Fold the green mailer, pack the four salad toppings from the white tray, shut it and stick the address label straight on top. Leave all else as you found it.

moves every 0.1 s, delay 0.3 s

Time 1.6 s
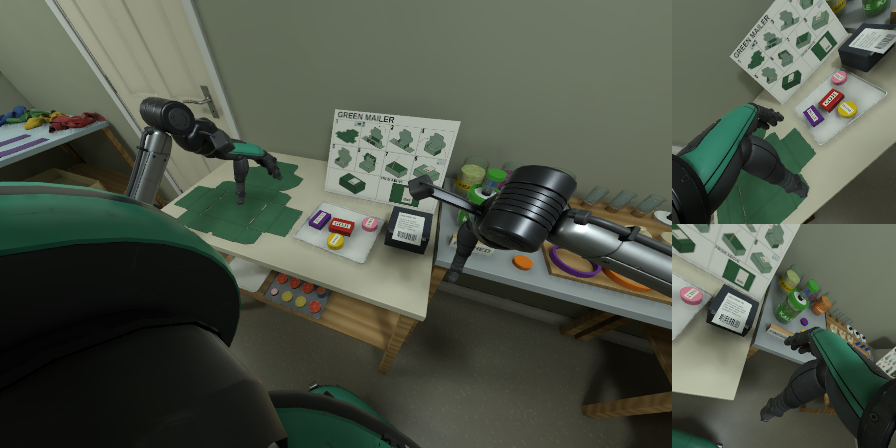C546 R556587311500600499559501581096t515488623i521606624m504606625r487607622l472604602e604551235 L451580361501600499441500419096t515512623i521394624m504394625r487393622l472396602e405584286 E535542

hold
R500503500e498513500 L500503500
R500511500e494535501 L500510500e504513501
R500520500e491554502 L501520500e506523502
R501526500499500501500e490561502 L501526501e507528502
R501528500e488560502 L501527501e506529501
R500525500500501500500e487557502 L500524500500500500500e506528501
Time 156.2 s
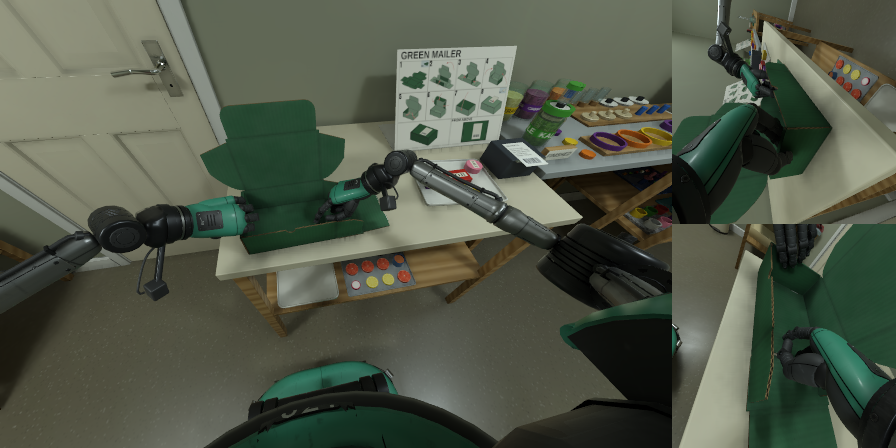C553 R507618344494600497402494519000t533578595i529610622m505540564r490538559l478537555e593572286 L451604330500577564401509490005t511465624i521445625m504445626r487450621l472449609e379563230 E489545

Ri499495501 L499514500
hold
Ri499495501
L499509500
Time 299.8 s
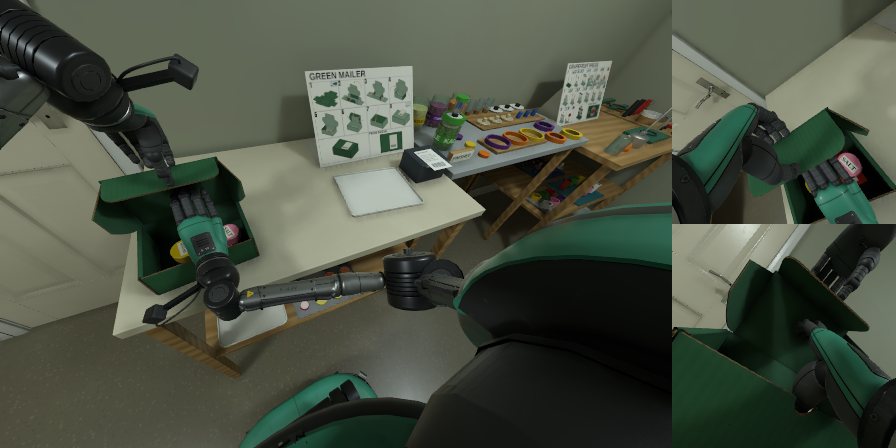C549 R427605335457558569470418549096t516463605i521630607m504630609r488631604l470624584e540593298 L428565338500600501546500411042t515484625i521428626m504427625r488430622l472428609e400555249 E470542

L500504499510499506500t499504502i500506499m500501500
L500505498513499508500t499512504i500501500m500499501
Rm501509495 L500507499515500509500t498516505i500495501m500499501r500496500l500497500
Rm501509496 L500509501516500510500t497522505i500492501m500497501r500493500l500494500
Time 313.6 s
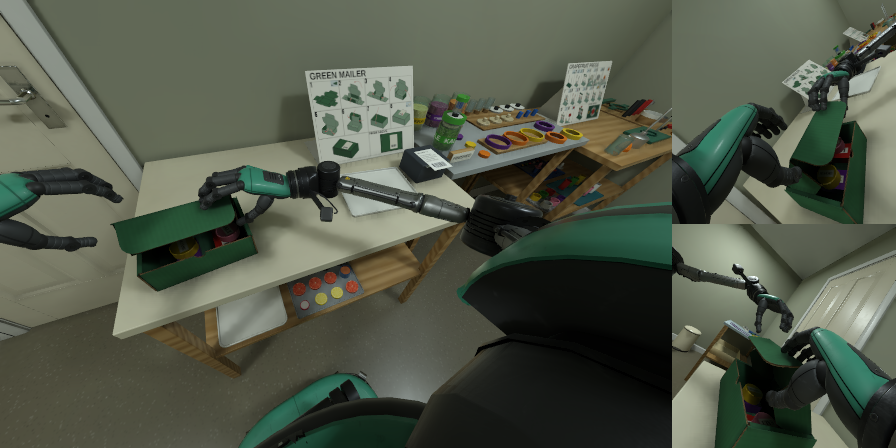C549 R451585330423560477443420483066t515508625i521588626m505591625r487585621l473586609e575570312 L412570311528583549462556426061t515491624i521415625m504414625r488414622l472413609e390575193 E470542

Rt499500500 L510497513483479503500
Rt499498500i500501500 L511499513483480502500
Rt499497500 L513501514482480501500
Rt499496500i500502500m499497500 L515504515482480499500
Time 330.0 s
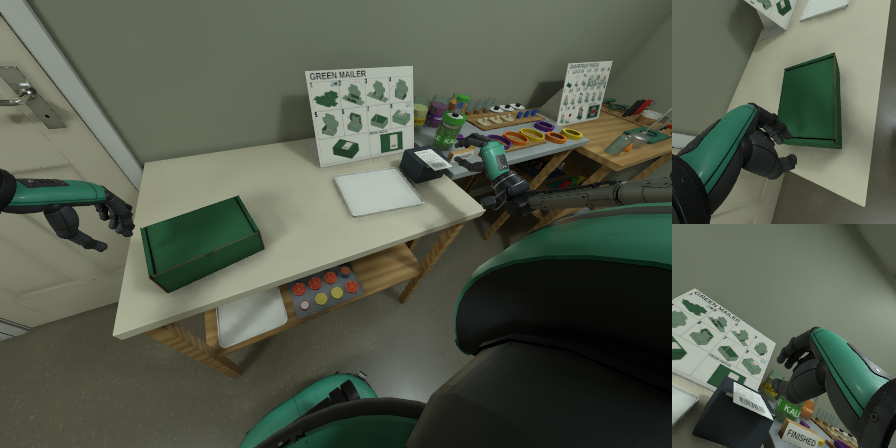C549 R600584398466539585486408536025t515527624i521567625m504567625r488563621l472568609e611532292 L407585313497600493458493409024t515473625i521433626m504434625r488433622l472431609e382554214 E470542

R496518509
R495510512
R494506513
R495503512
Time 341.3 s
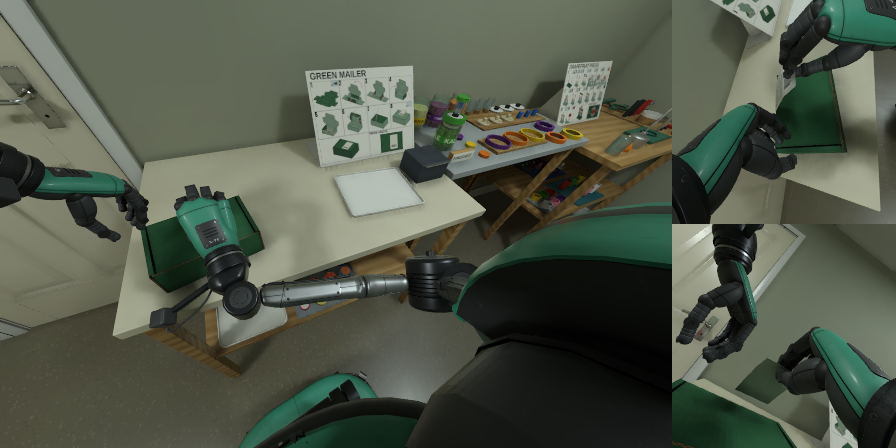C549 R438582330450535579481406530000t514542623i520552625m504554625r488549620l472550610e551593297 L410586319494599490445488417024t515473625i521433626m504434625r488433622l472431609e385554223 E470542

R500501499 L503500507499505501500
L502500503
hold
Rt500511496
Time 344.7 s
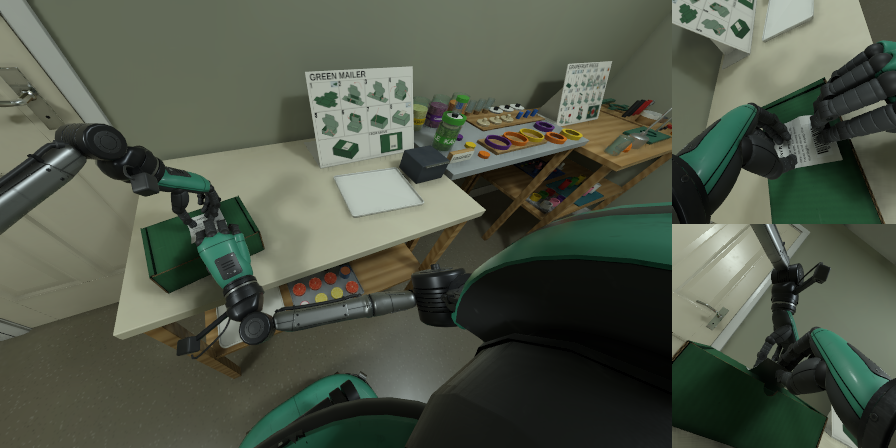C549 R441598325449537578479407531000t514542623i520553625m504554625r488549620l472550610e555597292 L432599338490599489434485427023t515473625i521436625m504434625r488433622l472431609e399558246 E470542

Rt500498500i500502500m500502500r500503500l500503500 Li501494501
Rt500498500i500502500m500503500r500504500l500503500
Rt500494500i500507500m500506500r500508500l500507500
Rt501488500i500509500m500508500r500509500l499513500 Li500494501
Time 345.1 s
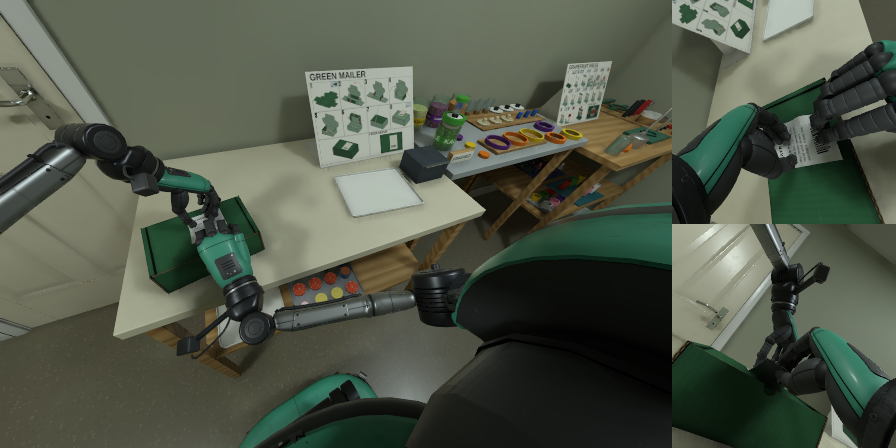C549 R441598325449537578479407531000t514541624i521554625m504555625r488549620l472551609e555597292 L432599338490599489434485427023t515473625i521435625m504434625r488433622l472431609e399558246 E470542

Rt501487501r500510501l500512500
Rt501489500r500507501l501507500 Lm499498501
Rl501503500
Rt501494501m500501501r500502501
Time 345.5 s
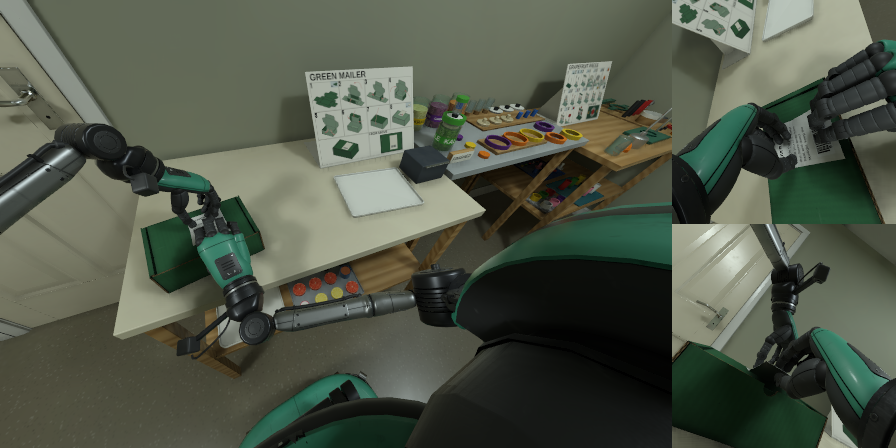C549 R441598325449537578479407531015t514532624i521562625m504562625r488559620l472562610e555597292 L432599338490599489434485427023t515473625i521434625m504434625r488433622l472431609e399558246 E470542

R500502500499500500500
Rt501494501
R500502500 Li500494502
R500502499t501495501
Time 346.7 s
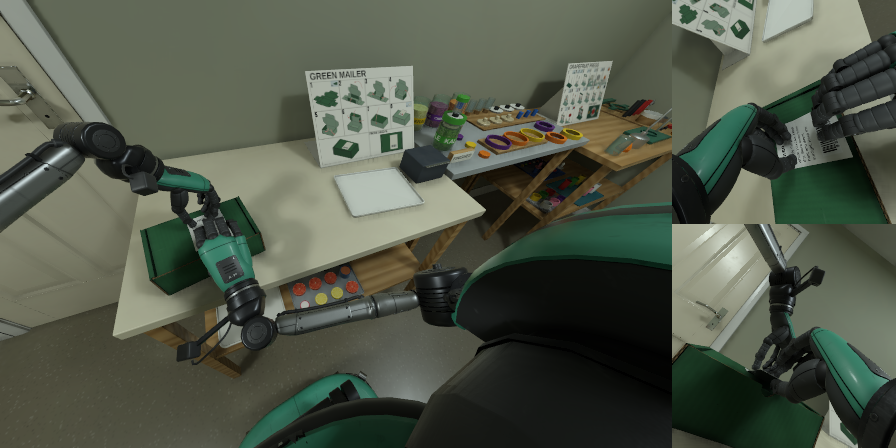C549 R444597321449538578479407531024t515525625i521564625m504565626r488565622l472566610e557597291 L432598337490599489433485427023t515473625i521435625m504434625r488433622l472431609e399558246 E470542

R525496503t499503499
R529493512e529486510 Lm499498501
R532492518e532481512
R530493520e531480510
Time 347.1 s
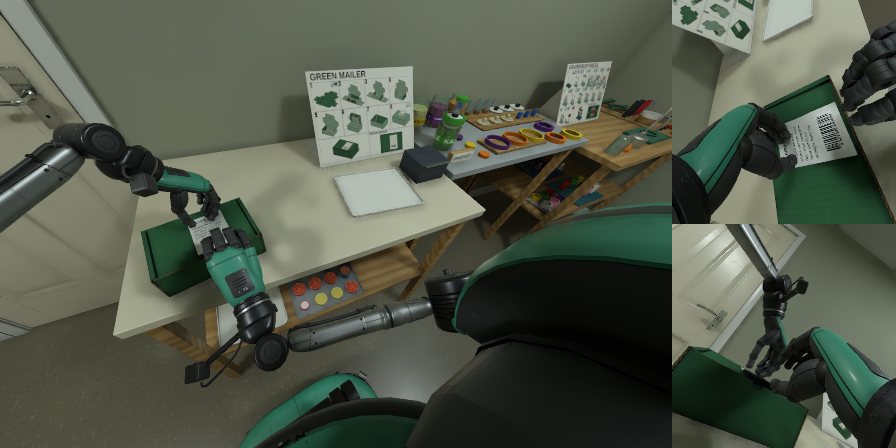C549 R450596316449538577479407532022t516527625i521564625m504565626r488565622l472566610e563596290 L432598337490599489434485427024t515473625i521434625m504433625r488433622l472431609e399558246 E470542

R526494518e527481507
R519495513e519485505
R512496509
R506499505
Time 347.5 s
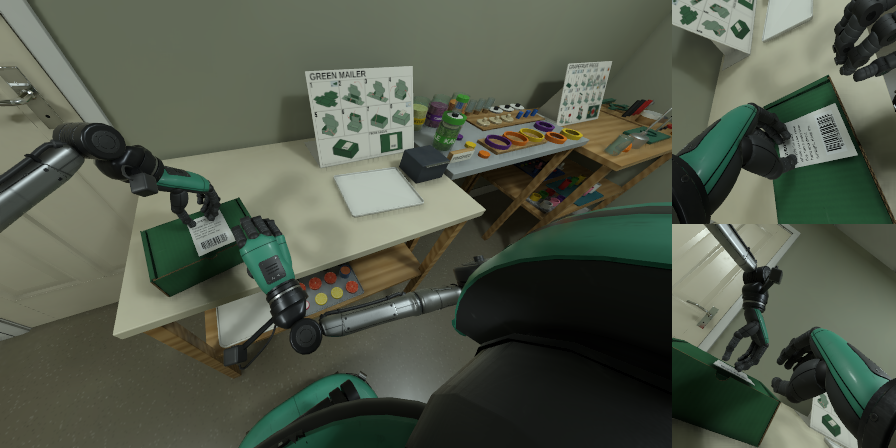C549 R463593321449538577479407532021t515529624i521564625m504565626r488565622l472566610e575589294 L432598337490599489434485427024t515473625i521434625m504434625r488433622l472431609e399558246 E470542

hold
hold
R499500501
hold
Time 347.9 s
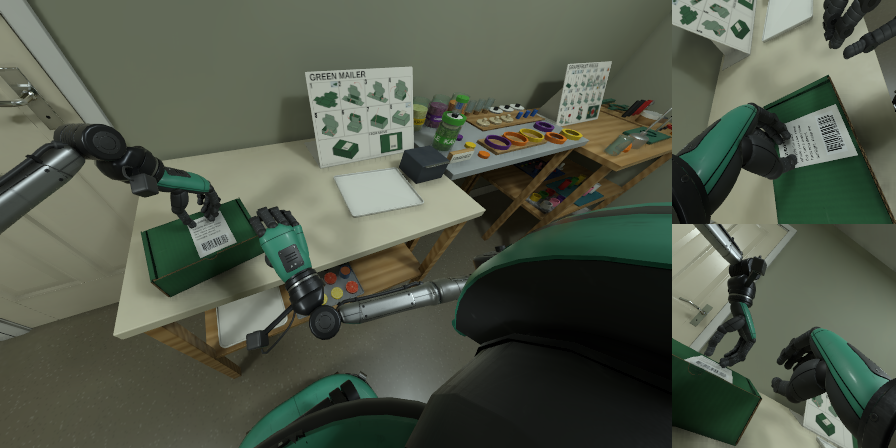C549 R469591325449538577479407532021t515529624i521564625m504565626r488565622l472566610e581585296 L432598337490599489434485427024t515473625i521434625m504434625r488433622l472431609e399558246 E470542

R501499502 L500503499
R504498504t500497500i500503500m500503500r500503500l500504500 L502501496
R508495507t500496500i500505500m500505500r500505500l500505500 L506498492
R512493509t500498500i500503500m500502500r500503500l500503500 L510495487499499500500m501499500e493497493
R515491510t500494500i500507500m500506500r500506500l500506500 L515492482i500499501m501501499
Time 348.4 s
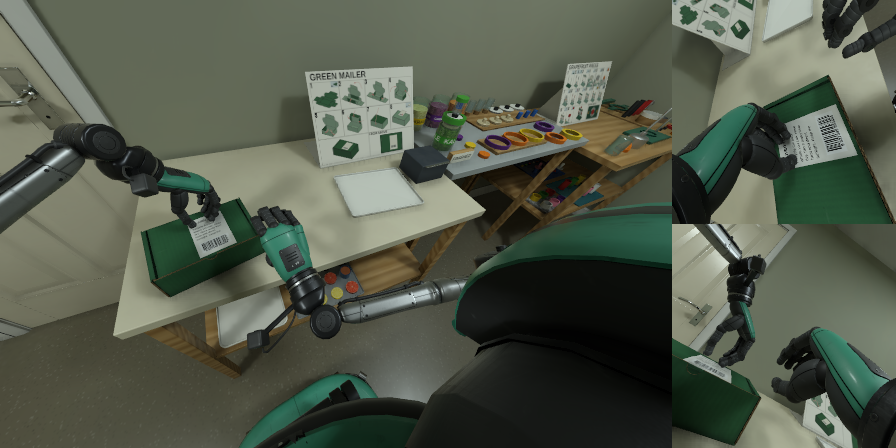C549 R470591326449538578479407532022t515528624i521565625m504565626r488565622l472567610e582584295 L432598337490599489434485427026t515473625i521432626m503433626r488433622l472431609e399558246 E470542

R517490511t500498500i500502500m500502500r500502500l500502500 L517491478i500504500
R517489512t500493500i500507500m500507500r500507500l500507500 L518496476i500506499
R517489512t500498500i500501500m500502500r500502500l500502500 L516501477m500501500
R515491510t500493500i500506500m500506500r500507500l500507500 L513506482
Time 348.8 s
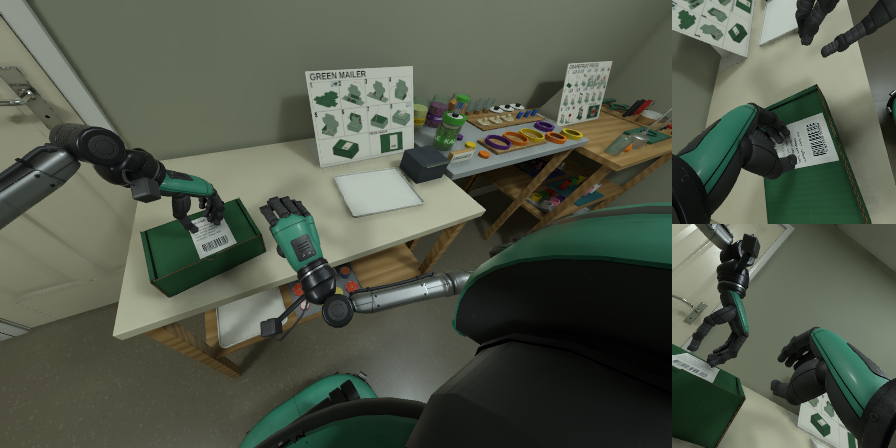C549 R475588329449538577479407532032t515524624i521571625m504570626r488571622l472573610e586580296 L437596331490599488434484426028t515473625i521428627m504432626r488433622l472431609e396558243 E470542

R513493509t500494500i500506500m500505500r500505500l500505500 L509507488
R508495506 L505507493
R505497504 L502506497
Rr500501500 L501504499
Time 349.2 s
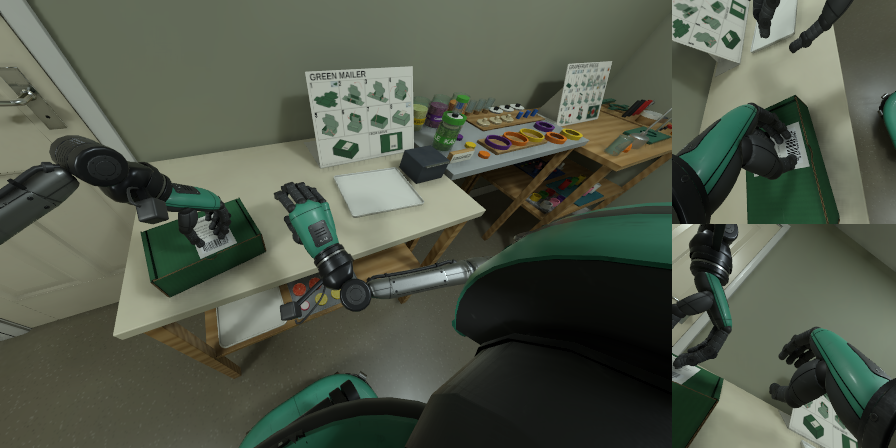C549 R481584333449538577479407532042t515518624i521575626m504576626r488576622l472579610e593572297 L442597322489599488435484426025t515473625i521433626m504433625r488433622l472431609e393559238 E470542

L500502500
hold
hold
hold
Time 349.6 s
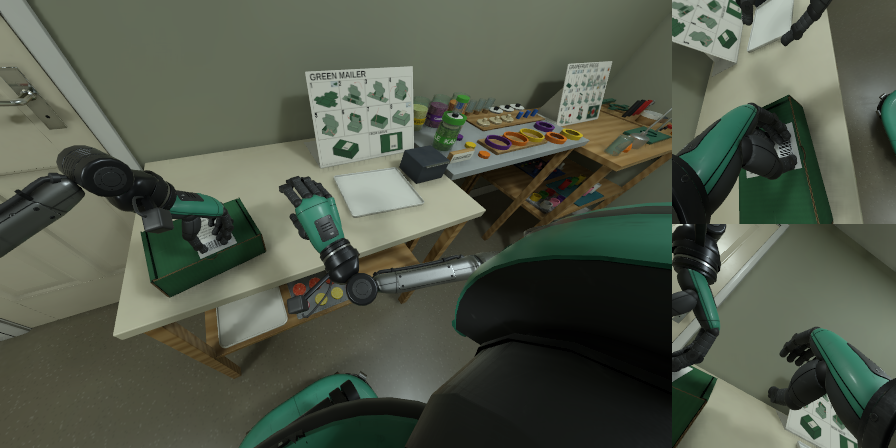C549 R483583335449538578479407532050t515515624i521579625m504579626r487580622l472581610e596569297 L443599321490599488434484426024t515473625i521434625m504434625r488433622l472431609e393561236 E470542

hold
L500501500
L500502500
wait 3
L499502499m499500500
hold
hold
L500499500
L499494499
L497486499m501500500
L494480499t500502500i500498500m501497500r500498500l500498500
L486479497t500504500i500496500m500496500r500496500l500496500
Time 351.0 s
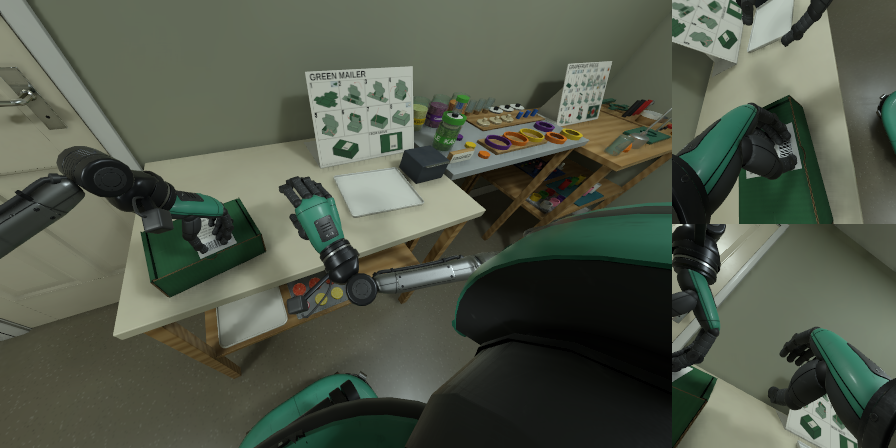C549 R483583335449538578479407532050t515515624i521579625m504579626r487580622l472581610e595570297 L443599321490599488434484426024t515473625i521434625m503434625r488433622l472431609e393561236 E470542

L478480495t500502500i500498500m500498500r500498500l500498500
L469482493t500506500i500494500m500494500r500494500l500494500
L462484491t500502500i500498500m500498500r500498500l500498500
L459487490t500507500i500494500m500493500r500493500l500494500e488490482
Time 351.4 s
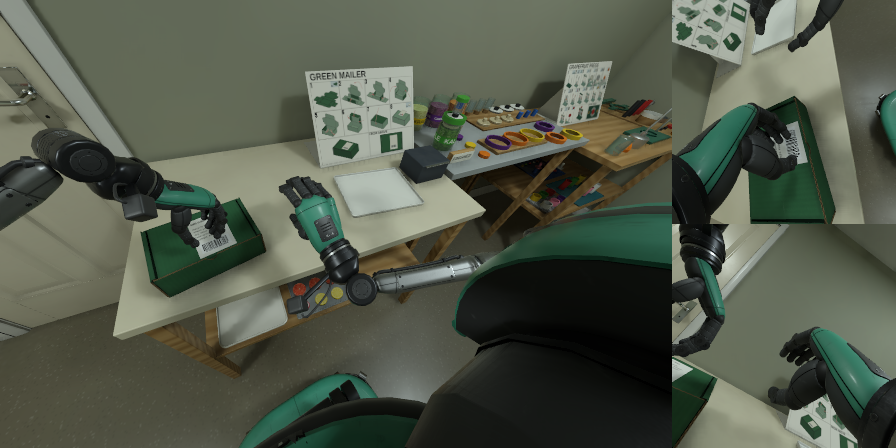C549 R483583335449538578479407532050t515515624i521579625m504579626r487580622l472581610e595569297 L440592320489599488434484426028t515475625i521432626m504432625r488431622l472429609e392558236 E470542

L459488490t500501500i500499500m500499500r500499500l500499500e489490483
L463489491t500506500i500494500m500494500r500494500l500494500
L468489492t500507500i500493500m500493500r500493500l501495500
L477492494t500507500l501495500
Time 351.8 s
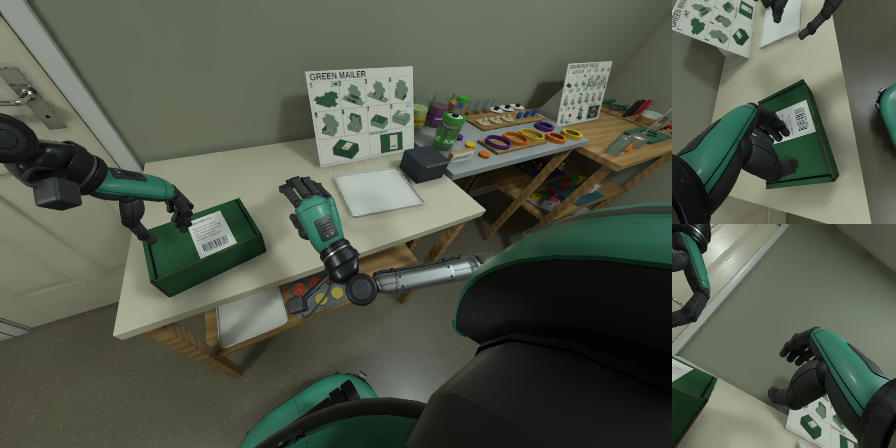C549 R483583335449538578479407532050t515515624i521579625m504579626r487580622l472581610e596569297 L426585317489599488434484426037t515479625i521427626m504427625r488426622l472425609e387554229 E470542

L485495496l500496500
L493498498
hold
L500500500
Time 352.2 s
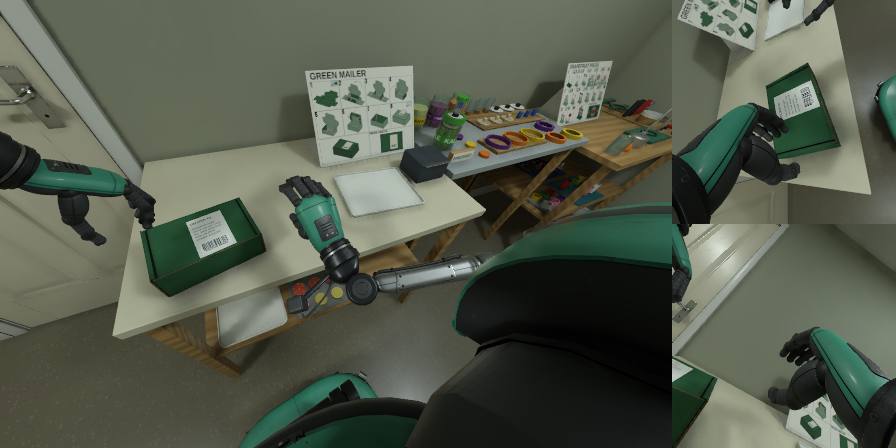C549 R483583335449538578479407532050t515515624i521579625m504579626r487580622l472581610e596569297 L412581314490599489434485426052t515486625i521420626m504419625r488419622l473418609e384552224 E470542

hold
hold
hold
hold
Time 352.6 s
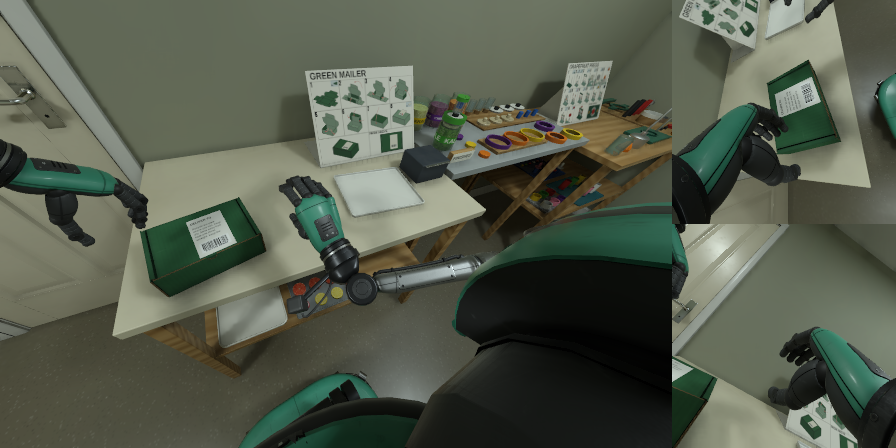C549 R483583335449538578479407532050t515515624i521579625m504579626r487580622l472581610e596569297 L410581314489599488434484426054t515488625i521419626m504418625r488418622l472416609e384551224 E470542

hold
hold
hold
hold
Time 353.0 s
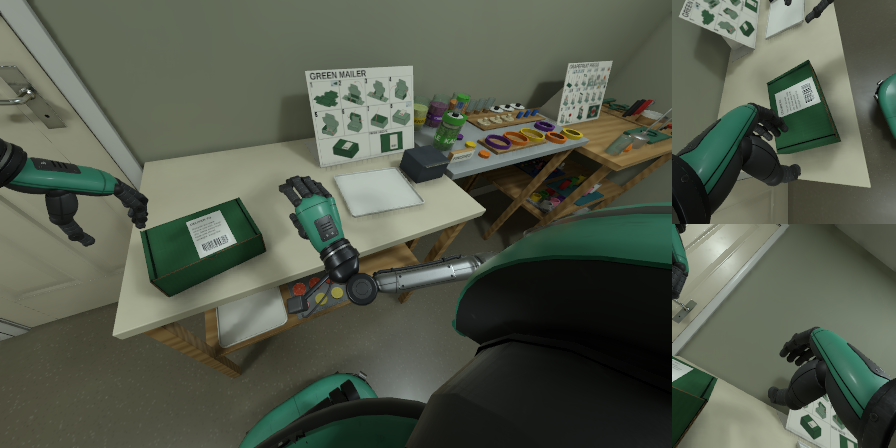C549 R483583335449538578479407532050t515515624i521579625m504579626r487580622l472581610e596569297 L410581314489599488434484426054t515488625i521419626m504418625r488418622l472416609e384551224 E470542

hold
hold
hold
hold
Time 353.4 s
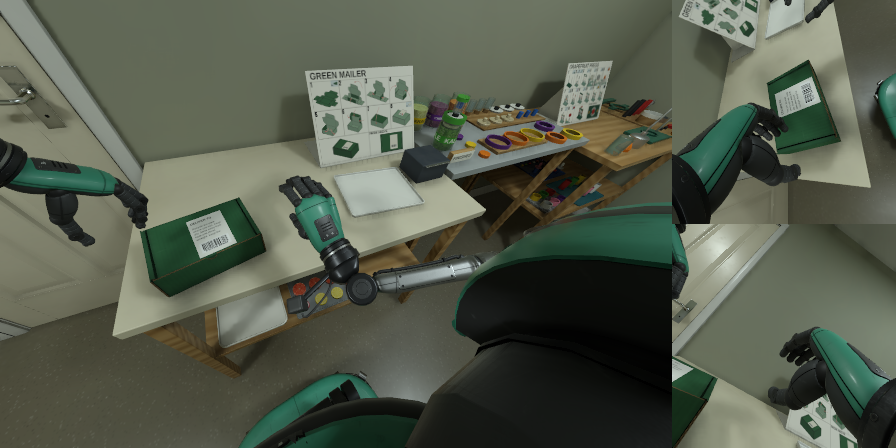C549 R483583335449538578479407532050t515515624i521579625m504579626r487580622l472581610e596569297 L410581314489599488434484426054t515488625i521419626m504418625r488418622l472416609e384551224 E470542

done
